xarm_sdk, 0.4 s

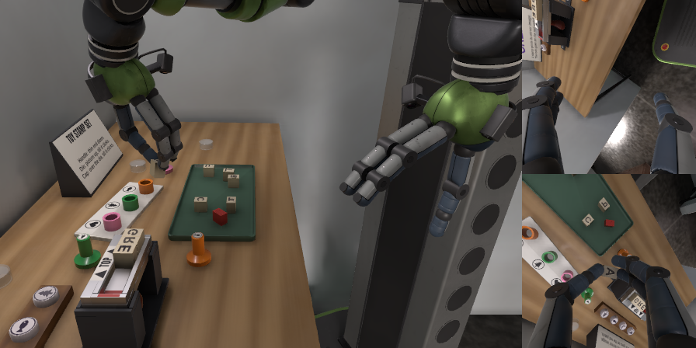R 407 -39 143, -30 15 -94, -48 83 29, 13, tips 0 -16 145, 12 12 145, -12 17 147. L 189 222 156, 51 0 -86, -86 0 -51, 126, tips 0 75 145, 12 -74 147, -12 -74 147. Base. Camera 476 485 370, -36 -82 -44, -92 39 2
right.set_servo_cartesian([406.5, -39.3, 143.5, 163.0, -10.1, -146.6])
right.set_gripper_position(90)
right.move_thumb(0.0, -15.7, 144.7)
right.move_index(11.5, 12.1, 145.4)
right.move_middle(-11.5, 17.4, 147.0)
left.set_servo_cartesian([189.1, 222.2, 156.5, -149.2, 0.0, -90.1])
left.set_gripper_position(850)
left.move_thumb(0.0, 75.2, 145.4)
left.move_index(11.5, -74.1, 146.5)
left.move_middle(-11.5, -74.1, 146.5)
base.move(0.0, 0.0, 0.0)

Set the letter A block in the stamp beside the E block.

right.set_servo_cartesian([444.8, 38.8, 144.2, 152.7, -12.8, -186.1])
right.set_gripper_position(3)
right.move_thumb(0.0, -11.7, 143.5)
right.move_index(11.5, 12.6, 145.4)
right.move_middle(-11.5, 9.7, 144.6)
left.set_servo_cartesian([188.9, 222.1, 156.5, -149.2, 0.0, -90.1])
base.move(0.0, -0.1, 0.0)
